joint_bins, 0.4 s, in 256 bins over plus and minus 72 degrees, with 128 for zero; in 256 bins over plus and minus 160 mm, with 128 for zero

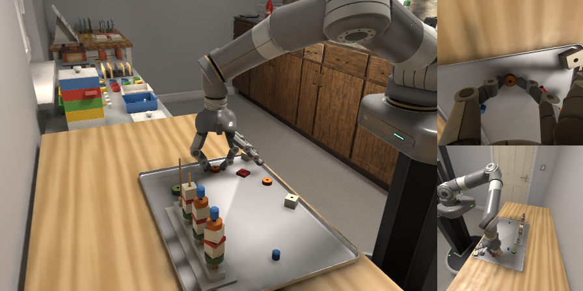R joints -32 66 -68 110 53 73 94, 545 -159 28, 0 0 -100, -100 7 0, 24, tips 0 -25 176, 30 124 157, 0 23 179, -30 124 157. Torso joints 746. Base. Camera 754 709 519, -22 -87 -44, -97 24 1

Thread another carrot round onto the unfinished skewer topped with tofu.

125 124 122 128 121 133 129 14 128 130 128 128 120 135 128 126 128 128 122 133 128 128 128 128
